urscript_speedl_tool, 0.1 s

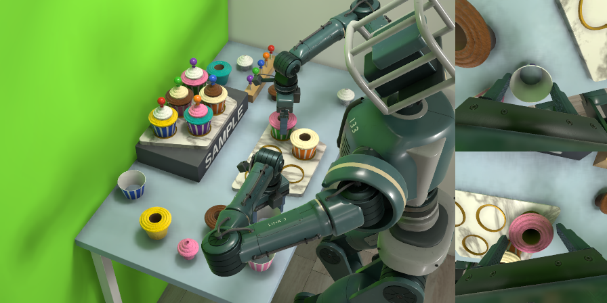R 148 1301 1404, -1 100 1, 5 -1 100, 99. L 84 1333 1056, 0 100 0, 83 0 56, 79. Base. Camera 1381, -1 72 70, 100 2 0

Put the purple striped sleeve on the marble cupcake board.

speedl(in_tool([0.000, 0.000, -0.010, 0.00, 0.00, 0.00]), a=5) # right
rq_move(25) # right
speedl(in_tool([0.005, 0.003, -0.011, 0.00, 0.00, 0.00]), a=5) # left
rq_move(75) # left
set_base([0.000, 0.000, 0.00])
